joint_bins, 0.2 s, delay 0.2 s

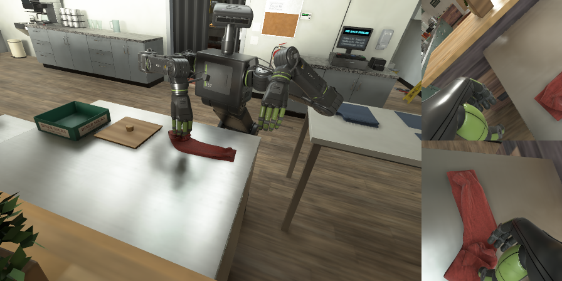R joints 98 3 -84 72 91 -85 17, 475 80 74, -23 -31 -92, 56 73 -39, 43, tips 15 17 124, 21 76 125, 4 76 125, -13 75 121, -27 77 109. L joints 70 77 -33 120 76 -99 43, 413 375 162, 0 1 -100, -99 -16 0, 36, tips 15 -21 125, 21 -73 125, 4 -72 125, -12 -73 121, -28 -75 109. Torso joints 317. Base. Camera 1086 555 491, -74 -42 -52, -53 85 7

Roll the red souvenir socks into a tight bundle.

128 129 128 130 127 129 130 112 128 128 128 128 128 128 128 128 128 128 128 128 128 128 128 128 128 128 128 128 128 128 96 128 128 128 128 128 128 128 128 128 128 128 128 128 128 128 128 128 128 128
